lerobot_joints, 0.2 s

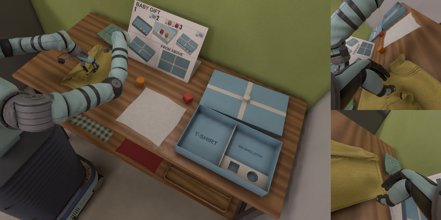R joints 66 29 -41 59 85 -69 3, 660 -107 59, 0 0 -100, 71 71 -1, 22, tips 13 22 105, 18 57 105, 3 57 105. L joints 59 21 -48 96 73 -85 33, 479 -66 73, -1 0 -100, -50 87 1, 22, tips 13 -22 105, 18 -57 105, 4 -57 105. Torso joints 230. Base. Camera -109 -740 994, 51 21 -83, 47 -88 7
{"right_j1.pos": 66.4, "right_j2.pos": 29.5, "right_j3.pos": -40.6, "right_j4.pos": 58.5, "right_j5.pos": 84.6, "right_j6.pos": -69.2, "right_j7.pos": 2.7, "right_grip.pos": 28, "right_thumb_x.pos": 12.8, "right_thumb_y.pos": 22.1, "right_thumb_z.pos": 104.7, "right_index_x.pos": 17.6, "right_index_y.pos": 56.7, "right_index_z.pos": 105.3, "right_middle_x.pos": 3.5, "right_middle_y.pos": 57.2, "right_middle_z.pos": 105.1, "left_j1.pos": 59.3, "left_j2.pos": 20.6, "left_j3.pos": -48.1, "left_j4.pos": 95.6, "left_j5.pos": 73.3, "left_j6.pos": -84.9, "left_j7.pos": 33.4, "left_grip.pos": 28, "left_thumb_x.pos": 13.0, "left_thumb_y.pos": -21.8, "left_thumb_z.pos": 104.5, "left_index_x.pos": 17.7, "left_index_y.pos": -56.7, "left_index_z.pos": 105.1, "left_middle_x.pos": 3.5, "left_middle_y.pos": -56.7, "left_middle_z.pos": 105.3, "t1.pos": 229.8, "forward.pos": 0.0, "left.pos": 0.0, "turn_left.pos": 0.0}

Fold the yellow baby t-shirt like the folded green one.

{"right_j1.pos": 67.6, "right_j2.pos": 27.3, "right_j3.pos": -40.4, "right_j4.pos": 53.3, "right_j5.pos": 83.9, "right_j6.pos": -67.0, "right_j7.pos": -0.7, "right_grip.pos": 28, "right_thumb_x.pos": 12.7, "right_thumb_y.pos": 21.8, "right_thumb_z.pos": 104.5, "right_index_x.pos": 17.6, "right_index_y.pos": 56.8, "right_index_z.pos": 105.3, "right_middle_x.pos": 3.4, "right_middle_y.pos": 57.3, "right_middle_z.pos": 105.1, "left_j1.pos": 60.0, "left_j2.pos": 15.4, "left_j3.pos": -49.2, "left_j4.pos": 91.6, "left_j5.pos": 70.9, "left_j6.pos": -83.6, "left_j7.pos": 31.6, "left_grip.pos": 28, "left_thumb_x.pos": 12.7, "left_thumb_y.pos": -21.5, "left_thumb_z.pos": 104.4, "left_index_x.pos": 17.8, "left_index_y.pos": -57.1, "left_index_z.pos": 105.1, "left_middle_x.pos": 3.1, "left_middle_y.pos": -56.4, "left_middle_z.pos": 105.0, "t1.pos": 229.9, "forward.pos": 0.0, "left.pos": 0.1, "turn_left.pos": 0.0}
